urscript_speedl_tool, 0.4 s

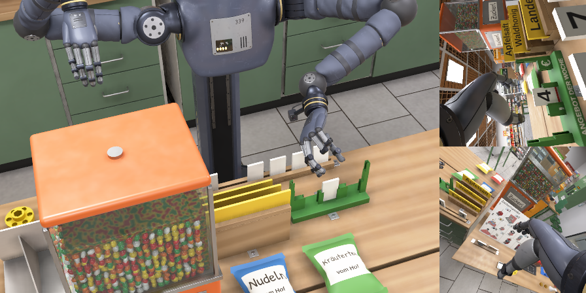R -331 773 1166, 0 100 0, 27 0 -96, 96, tips 15 -12 123, 21 106 124, 4 106 125, -13 107 122, -28 104 102. L 232 1000 1044, 54 52 -67, 68 20 70, 73, tips 15 -5 125, 24 -92 126, 6 -94 125, -10 -40 66, -22 -39 60. Base. Camera 2041, -3 67 75, 100 4 0

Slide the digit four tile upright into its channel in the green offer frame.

speedl(in_tool([0.000, 0.000, 0.000, 0.00, 0.00, 0.00]), a=5) # right
rq_move(0) # right
set_thumb([0.000, 0.000, 0.000]) # right
set_index([0.000, 0.000, 0.000]) # right
set_middle([0.000, 0.000, 0.000]) # right
set_ring([0.000, 0.000, 0.000]) # right
set_little([0.000, 0.000, 0.000]) # right
speedl(in_tool([0.004, -0.004, 0.006, -0.45, 0.23, -0.39]), a=5) # left
rq_move(144) # left
set_thumb([0.000, -0.034, 0.000]) # left
set_index([-0.001, 0.036, 0.000]) # left
set_middle([0.000, 0.040, 0.000]) # left
set_ring([0.000, 0.000, 0.000]) # left
set_little([0.000, 0.000, 0.000]) # left
set_base([0.000, 0.000, 0.000])
